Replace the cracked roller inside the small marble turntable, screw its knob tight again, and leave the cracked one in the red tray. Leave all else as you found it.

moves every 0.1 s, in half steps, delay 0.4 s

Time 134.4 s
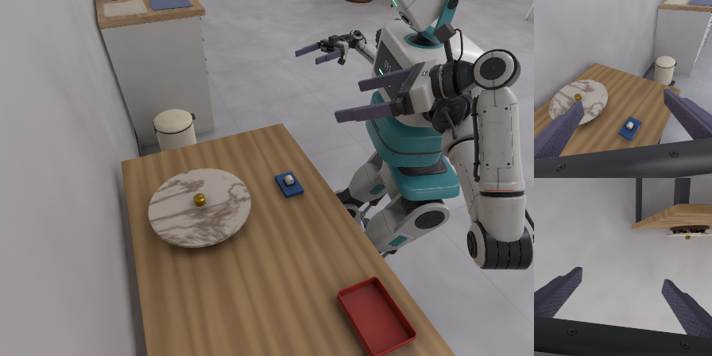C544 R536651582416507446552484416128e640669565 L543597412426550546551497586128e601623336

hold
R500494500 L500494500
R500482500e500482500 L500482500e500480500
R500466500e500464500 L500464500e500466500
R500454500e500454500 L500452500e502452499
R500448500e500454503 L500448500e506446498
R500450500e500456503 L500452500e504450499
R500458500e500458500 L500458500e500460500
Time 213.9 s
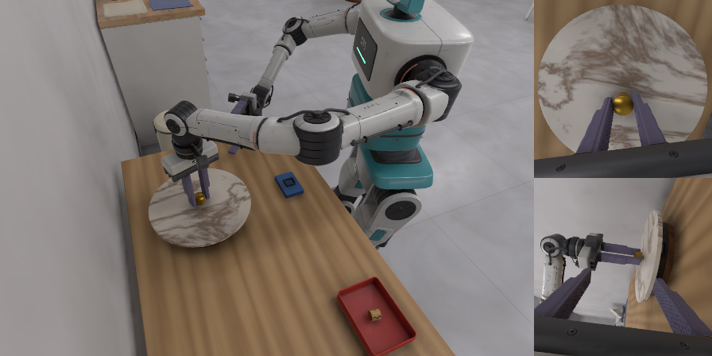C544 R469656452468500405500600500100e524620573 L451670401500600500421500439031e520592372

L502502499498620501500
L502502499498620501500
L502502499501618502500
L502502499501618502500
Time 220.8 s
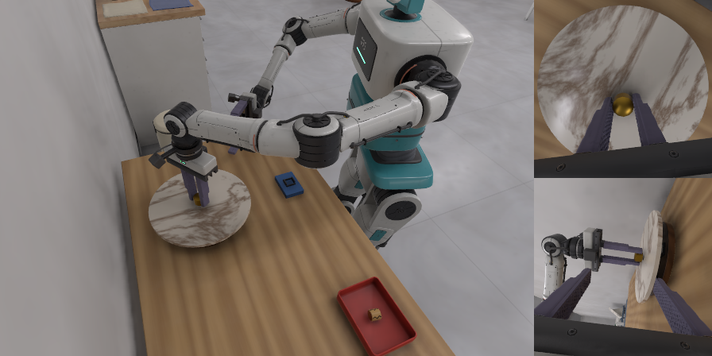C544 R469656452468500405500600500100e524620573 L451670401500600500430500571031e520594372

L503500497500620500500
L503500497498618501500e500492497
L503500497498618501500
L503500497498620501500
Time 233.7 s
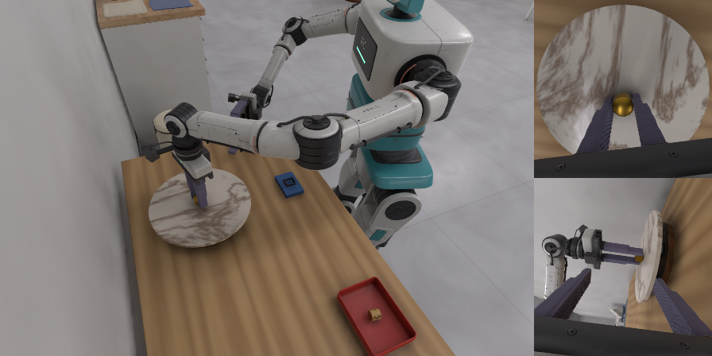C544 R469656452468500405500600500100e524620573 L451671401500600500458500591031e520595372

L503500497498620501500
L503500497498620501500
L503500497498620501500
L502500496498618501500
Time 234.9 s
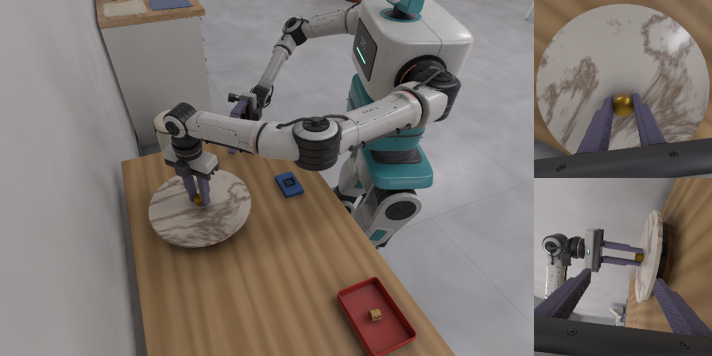C544 R469656452468500405500600500100e524620573 L452671401501600501578500437031e520596373

L499500498501582502500
L499500498501552502500
L499500498501524502500
hold
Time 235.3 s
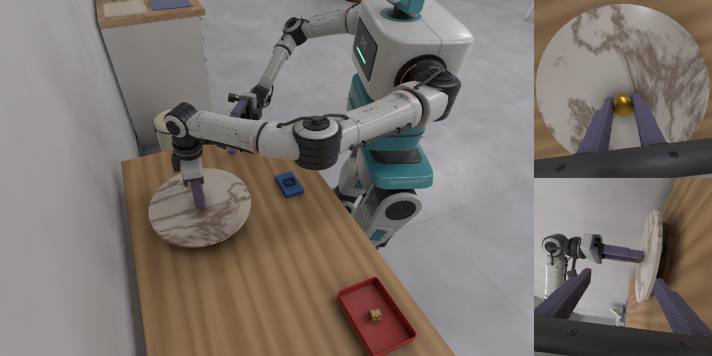C544 R469656452468500405500600500100e524620573 L452671401500600500504500400031e520595372

hold
L499500498500498500510
hold
hold
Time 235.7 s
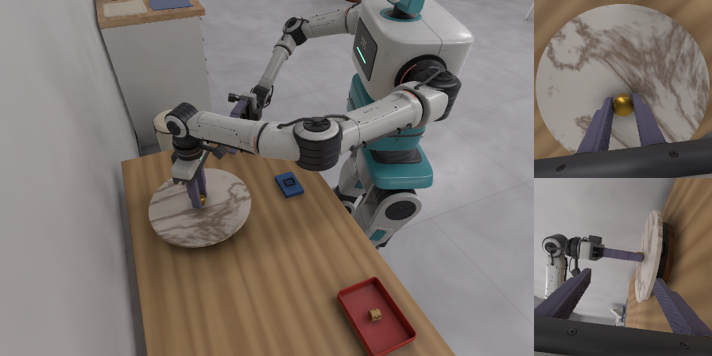C544 R469656452468500405500600500100e524620573 L452671401500600500480500402031e521596372

hold
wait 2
L501500502500496500500
L501500502500474500500
L500500500500448500500
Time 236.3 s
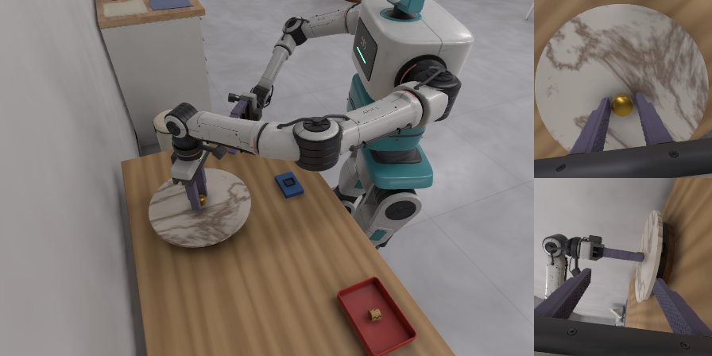C544 R469656452468500405500600500100e524620573 L451671401500600500480500402041e520596372

L500500500500418500500
L500500500500394500500
L500500500502382499500
L500500500502380499500
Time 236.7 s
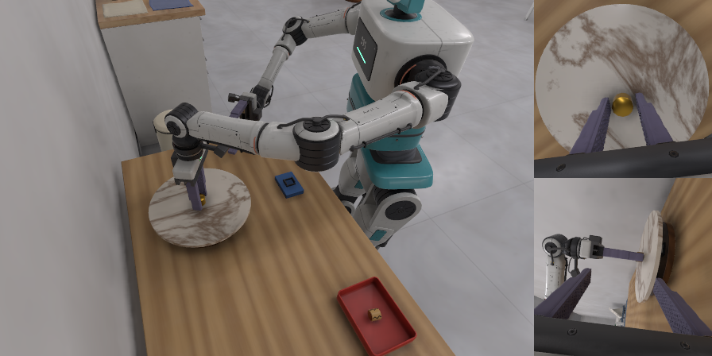C544 R469656452468500405500600500100e524620573 L451671401500600500500500400041e521596372

L500500500500382500500
L500500500500382500500e503492497
L500500500500380500500
L498500501500380500500
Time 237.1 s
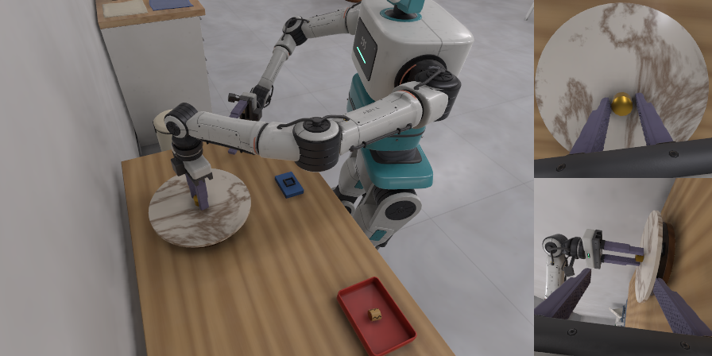C544 R469656452468500405500600500100e524620573 L451671401500600500566500425041e520596372

L501502502500382500500
L500500500500382500500
L500498500500380500500
L500500500500380500500
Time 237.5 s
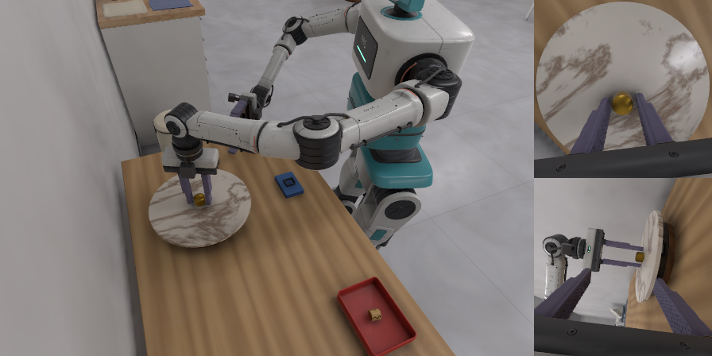C544 R469656452468500405500600500100e524620573 L451671401500600500600500505041e520595372

L500500500501382502500
L500500500501382502500
L500500500502380499500e500494500
L500500500502380499500
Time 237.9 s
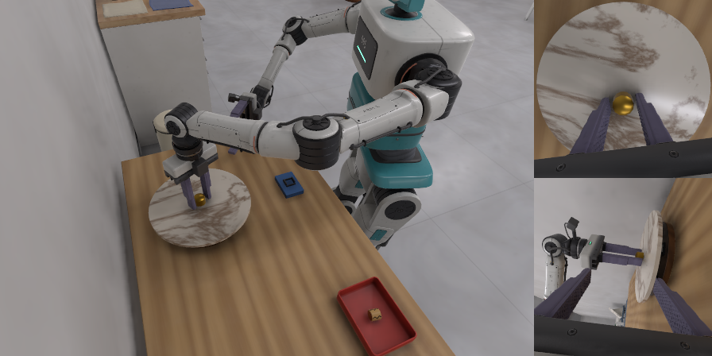C544 R469656452468500405500600500100e524620573 L451671401500600500550500587041e520595373

L500500500500382500500
L500498500500382500500
L500500500502380499500
L500500500502384499500
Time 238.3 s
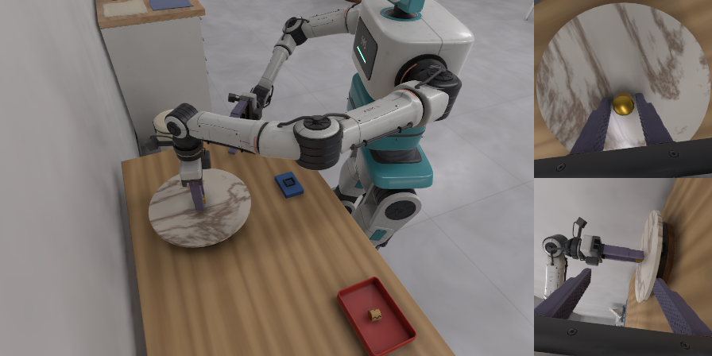C544 R469656452468500405500600500100e524620573 L451671401500600500474500597041e521595372

L500500500499406498500
L500500500499432498460
L500500500500462500500
hold
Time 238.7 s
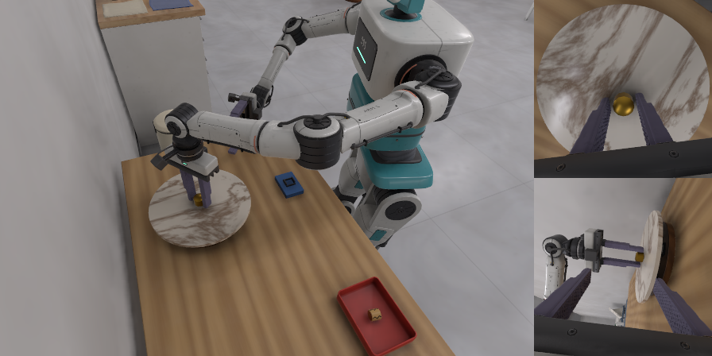C544 R469656452468500405500600500100e524620573 L451671401500600501405499531041e521594372

hold
hold
hold
L500500500500504500500
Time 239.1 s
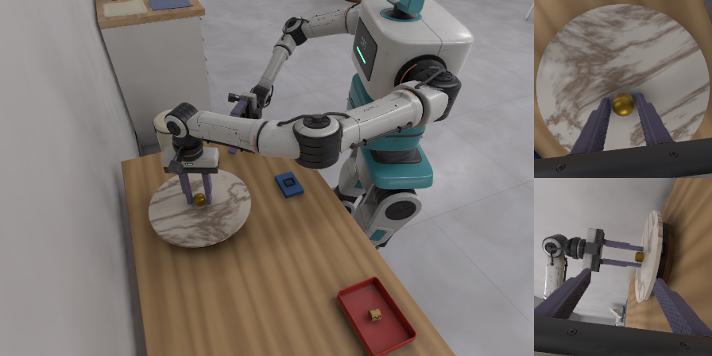C544 R469656452468500405500600500100e524620573 L451671401500600500400500499041e521594372

L500500500500524500500
L500500500500552500500
L500500500500584500500
L500500500500606500500e498494501
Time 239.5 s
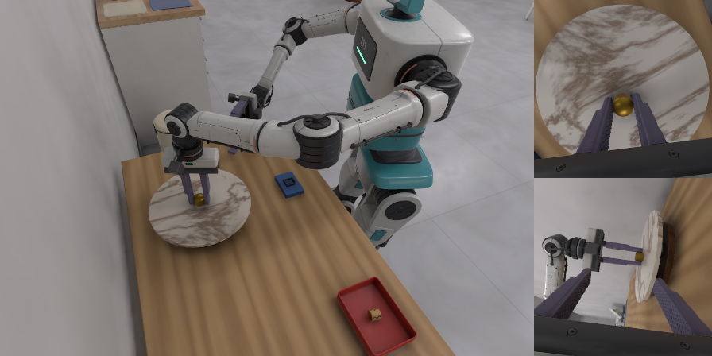C544 R469656452468500405500600500100e524620573 L451671401500600500400500500031e521594372

L502500499500616500500
L502500499498620501500
L502500499498620501500
L502500499500618500500
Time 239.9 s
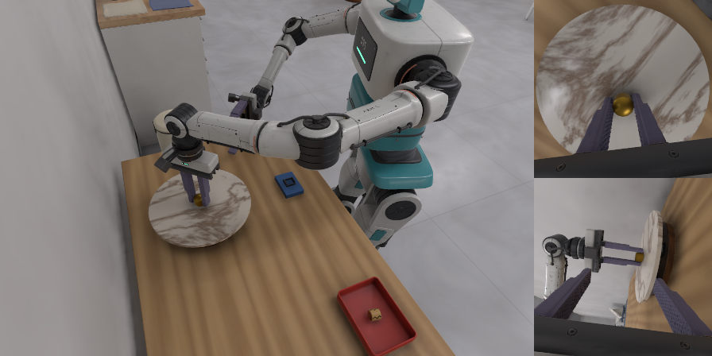C544 R469656452468500405500600500100e524620573 L451671401500600500416500555031e520594372

L502500499500618500500
L502500499498620501500
L503500497498620501500
L503500497500618500500
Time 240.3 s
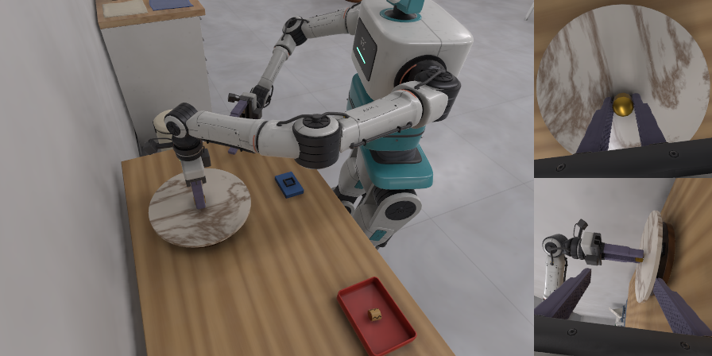C544 R469656452468500405500600500100e524620573 L451671401500600500490500599031e520594373

L503500497498618501500
L503500497498620501500
L502500496498620501500
L502500496498618501500
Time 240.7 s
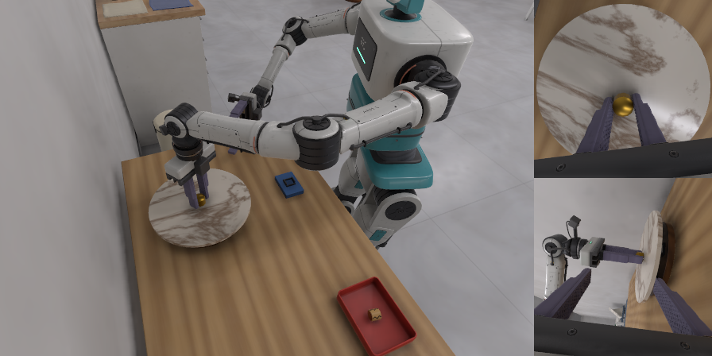C544 R469656452468500405500600500100e524620573 L451671401500600501571500571031e520595372

L500500497498618501500
L500500497498620501500e498492501
L500500497498620501500
L500500497500618503500
